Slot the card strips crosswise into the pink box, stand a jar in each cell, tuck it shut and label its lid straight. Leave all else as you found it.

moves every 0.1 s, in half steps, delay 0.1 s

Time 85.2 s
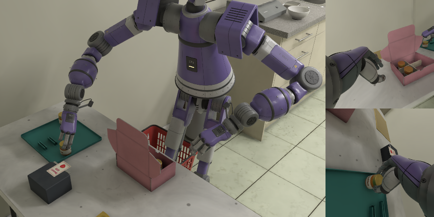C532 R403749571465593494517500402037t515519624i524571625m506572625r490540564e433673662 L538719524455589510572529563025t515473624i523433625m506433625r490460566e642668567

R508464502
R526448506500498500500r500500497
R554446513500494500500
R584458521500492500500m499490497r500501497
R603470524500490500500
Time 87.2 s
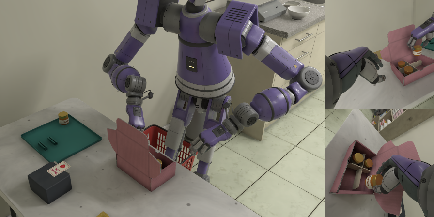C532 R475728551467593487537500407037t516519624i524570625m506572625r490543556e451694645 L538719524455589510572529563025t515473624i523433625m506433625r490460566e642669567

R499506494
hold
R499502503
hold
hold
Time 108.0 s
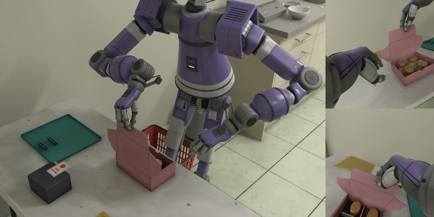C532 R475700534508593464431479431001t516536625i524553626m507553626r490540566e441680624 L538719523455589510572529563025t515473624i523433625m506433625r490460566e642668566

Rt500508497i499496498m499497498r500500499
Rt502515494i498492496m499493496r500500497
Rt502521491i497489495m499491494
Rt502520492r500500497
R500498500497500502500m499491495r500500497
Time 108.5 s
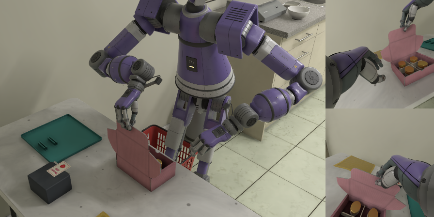C532 R475700534508593464431480431000t515539624i524552625m506551625r490540563e441680624 L538719523455589510572529563025t515473624i523433625m506433625r490460566e642668566

R501498502494500506500r500500497
R502500503490500510500r500500497
R505500504482500517500
R506502506476500523500r500501497
R507502508474500527500
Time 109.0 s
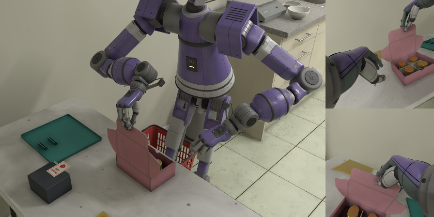C532 R476700534499590455433467434000t515539624i524552626m505551625r490540559e441682626 L538719523455589510572529563025t515473624i523433625m506433625r490460566e642668566

R507504508473500529500
R509506508473500529500i497488495r500501499e508516518
R509510508472500527500e507514517
R507512508474500527500
R506518506480500521500i496486494r500501499
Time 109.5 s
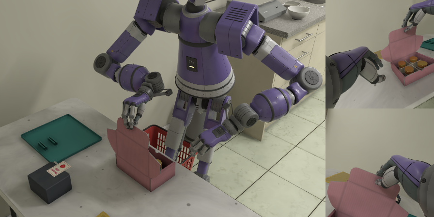C532 R477701536479573435445437446000t516539624i525554626m505551625r490542557e444686631 L538719523455589510572529563025t515473624i523433625m506433625r490460566e642668566

R505524504486500515500
R504526502493500508500
Rt500516494i496484494
R499518498501500502500
Rt500514495i496482493m500488494
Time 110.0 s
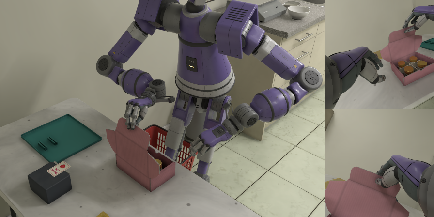C532 R478702537473564428451427453000t516542623i524556627m505553626r490543556e446689633 L538719523455589510572529563025t515473624i523433625m506433625r490460566e642668566

L499500498
hold
hold
hold
R511524507501500502500t499511496i495489496m498492497 L498500497
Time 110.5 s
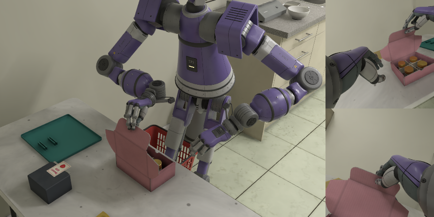C532 R478703537472564428452426453000t517541624i527554626m507553625r490543556e446689633 L538720523455589510572529563025t515473624i523433625m506433625r490460566e642668566

R523538519498500504500t500503499i498497499m499498499 L497500495
R524550521495500507500t500499500i500501500m500500499 L494500494
R518552515493500511500t501498500i501502500m501500499 L493500492
R512554509491500512500t500498500i501502500m501500499e518514504 L490500490
R507554508490500510500t500498500i500502500m500500499e518512499 L488500486
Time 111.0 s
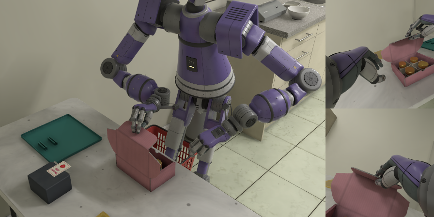C532 R483711541468557424457420458003t517539624i527556627m508557626r490543556e450693636 L537719522455589510572529563025t515473624i523433625m506433625r490460566e641669565

R502552503492500509500t500494500i499507499m499504499r500499502 L484502484502500499500
R500546500497500506500t499487500i498512498m498506498r500499505 L482502480
R503526501504500500500t499486500i497510497m497501496r500497506 L477500476503500501500
R504502502509500492500t499492500i497506497m497495495r500498506 L476502474504500500500
R502478503512500489500t499499500i496502498m497490496r500499505 L475500473507500501500
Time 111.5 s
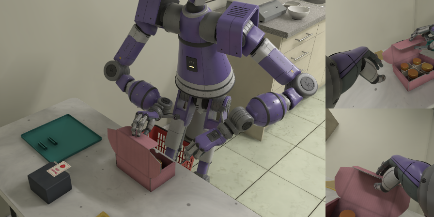C532 R484717542465550421463415463031t516527624i526570625m508576627r490541560e454695636 L533720518456589512572528563025t515473624i523433625m506433625r490460566e637673562

R498464504514500488500i498499500m498489497 L475502473510500501500
R497464511510500490500t500502500i500496501m499491498r500500503 L478502473513498502500
R498470522i501496502m500495500r500500503 L480504477513498502500
R499466542m501499501e481488523 L484504479512500500500
R498454561501500497500i500498501m501500502r500501500 L484504479512500500500
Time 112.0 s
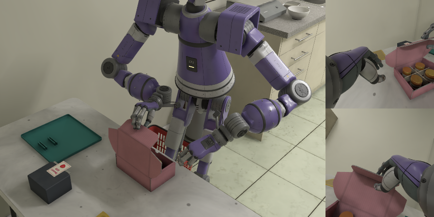C532 R484710545469559425456421456025t515526624i523568625m505565623r490540566e451694639 L527720511455587519572523566025t515473624i523433625m506433625r490460566e630677555

R483462574505498488500i500499500m501501501r500500499 L485504481513500502500
R467484576509496476500m500501501 L483504482514498501500
R458508563512494468500 L483504482514498501500
R457526545512494465500m500501500e451436560 L486502483513500502500
R454534533512494465500m500501500 L487504482513500502500
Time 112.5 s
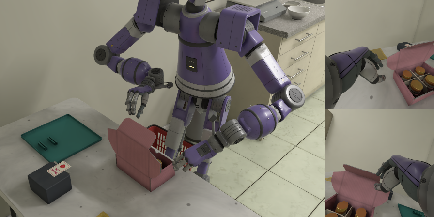C532 R478705563483568429445434450025t515527624i523567625m506566625r490540566e441685654 L522721506453583531571515569025t515473624i523433625m506433625r490460566e623680551

R451536528512494465500 L485504481512500500500
R446536522514492464500 L485506481513498499500
R443532517514492464500 L484504484512498500500
R440530509513492467500 L484504484513500502500
R437528503513492467500 L484504484513500502500
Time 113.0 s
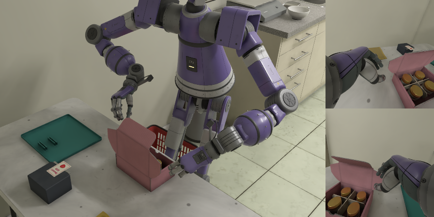C532 R467714569509577436432458440025t515527624i523567625m506567625r490540566e431666668 L518722502453579539571508570025t515473624i523433625m506433625r490460566e616682547

R435526498513492467500 L482506485512500500500
R433524495512492465500 L478506490509500500500
R437524490512492468500 L476506495
R445522488512494472500 L478506498503498501500
R459518477509496479500 L482506501
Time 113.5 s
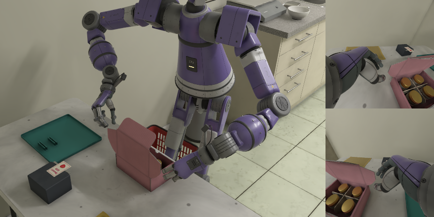C532 R450721569538576448428489431025t515527624i523567625m506567625r490540566e427652673 L512723500452575546571502570025t515473624i523433625m506433625r490460566e608684544

R475516468505496485500 L485504502
R490512474502498492500 L489502501500500500500
R497506486 L492502502
hold
R502500499
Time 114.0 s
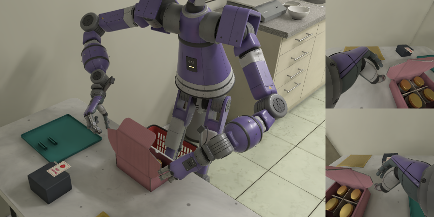C532 R445724563547574451429498429025t515527624i523567625m506567625r490540566e426653668 L509724500452574546571502571025t515473624i523433625m506433625r490460566e606685544

hold
hold
hold
R508500493500502500500 L492500507500496500500
R517500486500506500500 L486500515500492500500
R527500478498512501500e499518478 L478502526498490501500
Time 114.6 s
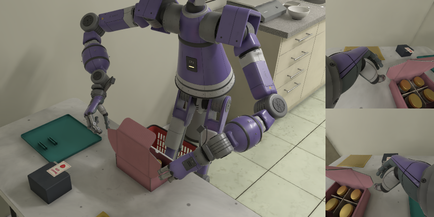C532 R446724563546574451429498430025t515527624i523567625m506567625r490540566e426654667 L509724501451574546570502572025t515473624i523433625m506433625r490460566e606685544

R531500473498514501500 L474500531498486501500
R527500475498512501500 L476502530499488503500
R521500481500510500500 L480500521499490503500
R513500490 L491500512
L498498504
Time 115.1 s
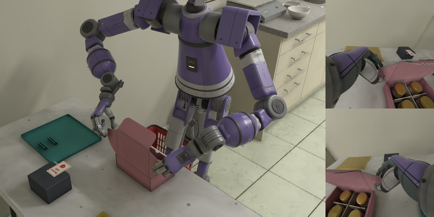C532 R452724557541574446423497437025t515527624i523567625m506567625r490540566e426659662 L503724507446574540563503578025t515473624i523433625m506433625r490460566e607688548

L500500500
hold
Rt500502500i500497500m500497500 Lt500498500i500501500m500502500
Rt500504500i500495500m500495500 Lt500496500i500503500m500504500
Ri500495500 Lm500504500
Rt500503500i500495500m500495500 Lt500497500i500503500m500504500
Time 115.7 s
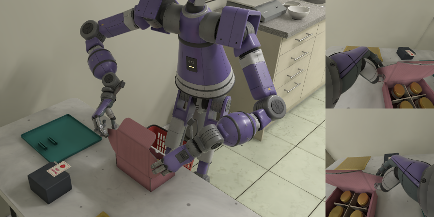C532 R453724557540574446421497438019t515529624i523563626m506563625r490540566e426660661 L502724508446574540562503579021t515471624i523435625m506436625r490460566e606689548

Rt500503500i500495500m500495500 Lt500497500i500503500m500504500
Rt500503500i500495500m500495500 Li500503500m500504500
Rt500503500i500494500m500495500 Lt500497500i500503500m500504500
Rt499503500i500494500m500495500 Lt500497500i500503500m500504500
Rt499503501i500494500m500495500 Lt500497500i500503500m500504500
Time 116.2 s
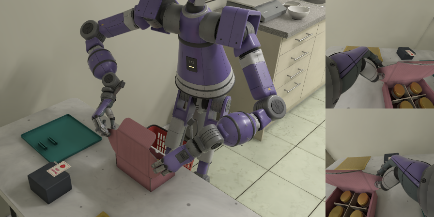C532 R453724557540574446422497438007t516533624i524556626m506556625r490540566e426660661 L502724507446574540562503579011t515467624i523439625m506442625r490460566e606689548

Rt500504501m500495500 Lt500497500i500504500m500505500
Rt500505500 Lt500497500m500505500
Rm500500499 Lt500497500i500504500m500505500
Rt501509497i499495498m500496498r500500499 Lt499496500i500504500m499500500
Rt502517493i498491496m499492495r500500497 Lt500501500i500504500m500499499
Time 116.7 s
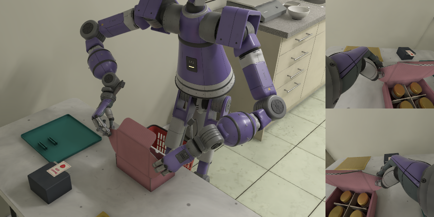C532 R453724557540574446422497438001t515537625i524552626m506553626r490540566e426660661 L502724507446574540562503579003t515464624i523445625m507447626r490460566e606689548

Rt503522491i497488495m499488494 Li500504500
Rm499489494r500500497 Lt500495498i500501499m500505498r500500499
Rr500500497 Lt501486496i499504498m499508497r500500497
Lt502479492i498507496m499511495
Rr500500497 Lt502479492m499511495r500500497
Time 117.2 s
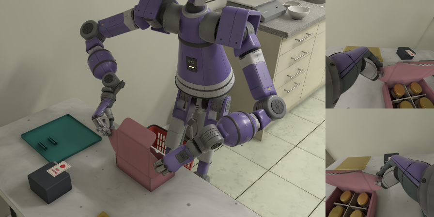C532 R453724557540574446421497438000t515538624i525550625m508551625r490540562e426660661 L502724507446574540562503579000t515462624i523448625m506447625r490460565e606689548

R500500500498504501500 L502500499500496500500r500500497
R500500500498510501500r500501497 L503500501500490500500
R503502501500518500500 L502502503500482500500t502481492m499511494r500500497
R504502502500524500500 L502504503502476499500r500499497
R506504503500530500500r500501498 L503504505503470501500
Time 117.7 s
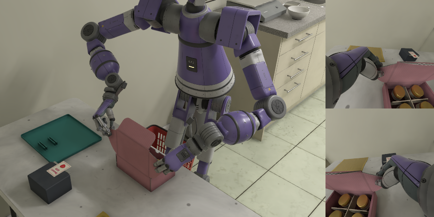C532 R453724557535574442416497446000t515538624i525550625m508551625r490541558e427662661 L502724508442574534555504584000t515461624i523448624m506447625r490460560e607690550

R506504503500534500500 L504506507501466502500r500499497
R510504506499534498500 L506506510501464502500
R513504506499536498500r499501499 L507506512502464499500
R513504506499536498500e520542470 L507506512502462499500m500513493r500499499
R515504505500536500500e522542467 L505506513502462499500
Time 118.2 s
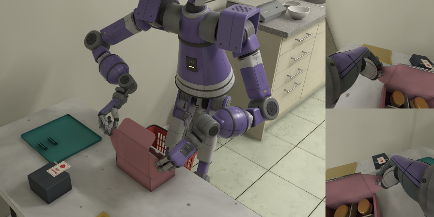C532 R455724558517573433404497473000t515538624i524549625m508553626r490542556e431670657 L503724509434573516527503596000t514460623i523449624m505446626r490458557e606698564

R516504504500536500500t504520492i496491496m497487493e528546464 L506506515503464501500
R521504504499536498500e534550462 L505506520501464502500t503482493i499506498m497515492r500499499
R528504505499532498500 L505506529500468500500
R537506504502526499500e545554470 L505506536502474499500t504483493m498517491
R537506500502516499500e544546480 L502506536502484499500e485508550
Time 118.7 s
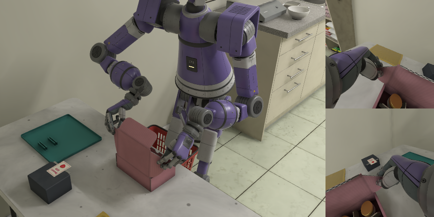C532 R459724560496572431400498503000t513539624i522549625m505554626r489543555e437681649 L505724513431573496497503600000t513460623i523449624m503445626r490457555e596707584

R532504496e532532491 L496506530e503500521
R519504494 L495506519t505481493m502513493
Ri498488495m501490495
L496504505503502501500
L497504502
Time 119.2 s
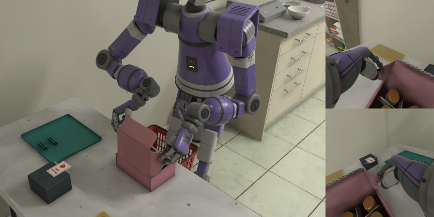C532 R463724560493573432400498508000t516538624i524551626m506550625r489543555e444688647 L506724518432573492492503600000t515461624i524448625m502450624r490457555e596708591

Lt502480492i498508496
R506502494500496500500t501516494i497490496m498493496 L497504502t501485494i498506497m503509494
R511502499502494496500t500505499i499497499m499498499 L499504507502504496500t500495498i499502499m501503498
R516502500504490495500t500499500i499500500m500501500 L502506515506508494500t500501500i500499500m499500500
R525502495504486495500t500499500i499501500 L497504523506512494500t500501500i501499500m499499500
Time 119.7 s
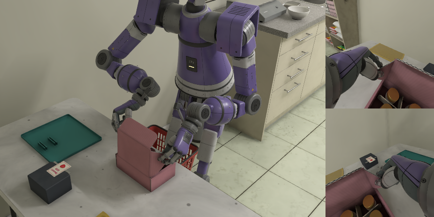C532 R464725560495573432400499506000t516537625i525552626m507551625r489543555e444688647 L506725519432573494494502600000t515462624i523447625m502449624r490457555e596708591

R532502491502482499500t500499500i500501500m500502500 L492504530503516498500t500502500i500499500m499498500
R533502488500476500500t500499499i500501499m500503500 L488502532500524500500t500502500i500499500m499497500
R529502486500468500500t499496499i499504498m500508500r500499502 L485502529500532500500t500505500i500496500m500492501r500501503
R525502483499464498500t498491498i499511498m500513500r500499505 L483504523500536500500t499510499i500491499m501487501r500503506
R518504487501460497500t497485498i499512496m500517500r501498508e468468513 L485506518503538501500t498515499i499488498m503482501r500502507
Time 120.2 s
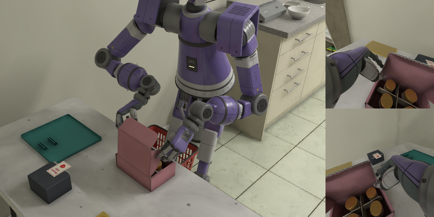C532 R471725559508574433401499488017t517529625i525566627m507557625r489542556e443687648 L504725525434575507512501599017t517471625i524434627m501443625r490457557e602706586

R503502501500460500500t498483499i498513496m499516501r501498506e459452528 L501504502502540499500t499515498i499487497m502484500r500502506
R485500518500460500500t499491500i497511496r500499505 L519500485500540500500t500508500i499489498m503490500r500500505
R466500529500460500500t500500501m499505500r500500503 L529498465500540500500t500501501m503495500r500500503
R453500531500462500500i499502500 L530498455500538500500t500498501i500497500
R464494521501472502500i501496503 L519492461500526500500i501503501r500500501
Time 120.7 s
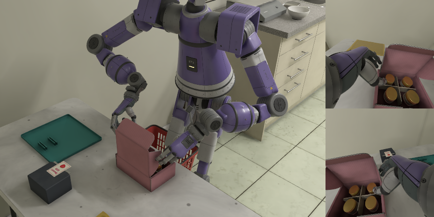C532 R469725562530574440411500455047t515516624i522582622m506575625r490540565e433674657 L508726523441575530545500589046t515483624i523419623m505425625r490460565e614695566

R482488505502482503500i502494503r500500501 L509488479497516499500i501505502
R493478499503484510500 L500478491490516499500
R489468497503480514500 L498468492485522497500i500503501
R487462498505474518500i500498500 L498460488481526495500
R485460497505470520500 L496460484480530493500
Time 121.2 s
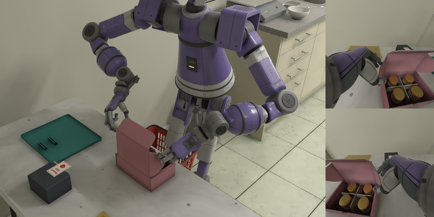C532 R464721564535577447420495440042t515518624i524576625m506575625r490540566e428663663 L509721519447578534559505580043t515482624i524424626m506425625r490460566e618685553

R484462493506468522500 L491462484480532493500
R485470486506470522500 L488470486481530495500
R485482478505470520500 L481480488479530496500
R488492475506470519500 L474490487479530496500
R487494473506470519500e488480470 L470494487481530495500
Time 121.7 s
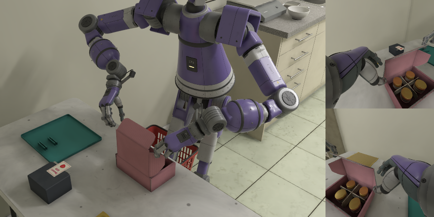C532 R460713561531587462443485419042t515518624i524575625m506575625r490540566e425654663 L507713515462587531581515557043t515482624i524425626m506425625r490460566e615678542

R488494470506470522500 L470496487480530493500
R488494470506470522500 L472494488478530494500
R489494472505470520500 L473494490479530496500
R489494476504476516500 L476496491484524496500
R492496482502482512500 L482498492488518495500
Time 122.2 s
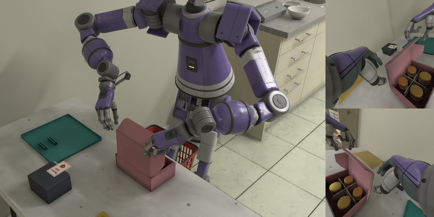C532 R457712554523594474470481406042t515518624i524575625m506575625r490540566e422649655 L500712511474594523593519530043t515482624i524425626m506425625r490460566e604678536

R497498490502488508500 L488498495492512498500
R498500497
R500500500501498502500
hold
hold
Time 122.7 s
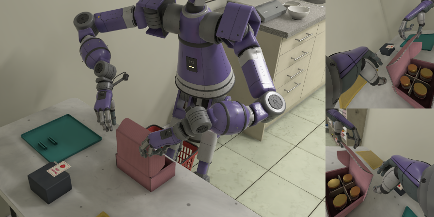C532 R456711552520595477478481404042t515518624i524575625m506575625r490540566e421648652 L498712510477595520596519523043t515482624i524425626m506425625r490460566e600677534

R500512496501500497500 L497512499502500499500
R499524494502500496500 L494524501502498496500
R506534494 L494534506
R514534497 L496534514
R524524498498500501500 L498526524499500503500
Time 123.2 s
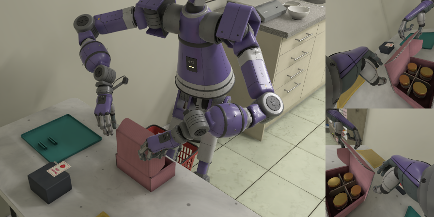C532 R457717551522595478478483404042t515518624i524575625m506575625r490540566e421650650 L497717511478595521596517524043t515482624i524425626m506425625r490460566e599679534

R530510497498500504500 L496510534498502504500
R536504495494500506500 L496504537494502506500
R537506497492498509500 L497504536491500508500
R534510508487498514500 L507510533486500512500
R530512517484498516500 L518514531484502516500
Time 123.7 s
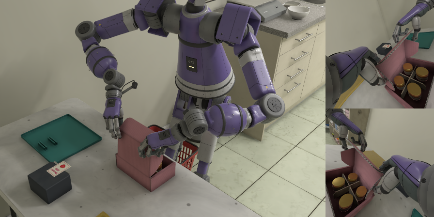C532 R465719550517595473480477405042t514518624i524575625m506575625r490540566e423656648 L496719519473595516595523522043t514482624i524425626m506425625r490460566e601682538

R529514523480498518500t502501500e515532522 L523514528481504520500t502499500
R527516524480498521500 L525516527480504521500
R526518525480498521500 L524518526480502521500t503499500
R525522523480498521500 L523522524481502520500
R524524521480498521500t503501500 L522524522480502518500
